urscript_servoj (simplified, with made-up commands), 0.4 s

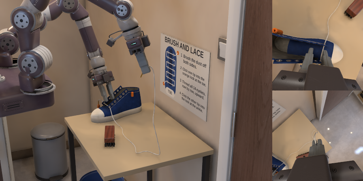R joints 40 -5 27 96 -3 41 -1, 370 -461 376, 24 -25 -94, -62 -79 5, 2. L joints -16 55 -4 111 77 21 -147, 457 -5 101, 9 -39 -92, -100 -4 -8, 26. Torso joints 789. Base. Camera -353 -1557 782, 50 80 -35, 85 -53 -1
right: servoj([0.7036, -0.0878, 0.4798, 1.6733, -0.0484, 0.7236, -0.0172])
right: rq_move(249)
left: servoj([-0.2779, 0.9628, -0.0623, 1.9428, 1.3457, 0.3637, -2.5580])
left: rq_move(184)
set_torso([0.789])
set_base([0.000, 0.000, 0.0000])

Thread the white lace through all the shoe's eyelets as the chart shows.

right: servoj([0.5379, -0.0147, 0.5559, 1.7306, 0.1514, 0.7048, 0.2583])
right: rq_move(255)
set_base([0.000, 0.000, 0.0001])
